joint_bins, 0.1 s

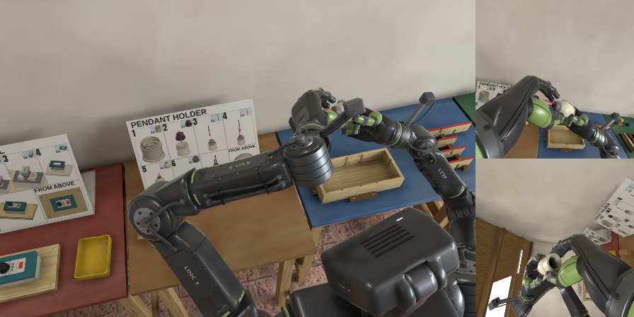R joints 51 41 -21 121 -67 28 -79, 399 -78 540, -31 73 61, 85 51 -17, 28, tips 14 24 124, 24 68 125, 6 66 125, -10 43 55, -22 42 51. L joints 128 27 -61 110 77 -88 123, 378 -32 583, 33 -74 -58, -94 -29 -16, 33, tips 15 -23 125, 24 -70 125, 6 -71 125, -10 -41 66, -21 -39 59. Torso joints 392. Base. Camera -99 252 1137, 59 -10 -80, -22 -97 -4

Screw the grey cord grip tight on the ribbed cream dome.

128 128 128 128 128 128 128 33 128 128 128 128 128 128 128 128 128 128 128 128 128 128 128 128 128 128 128 128 128 128 71 128 124 128 128 132 128 129 131 128 128 128 128 128 128 128 128 128 128 128
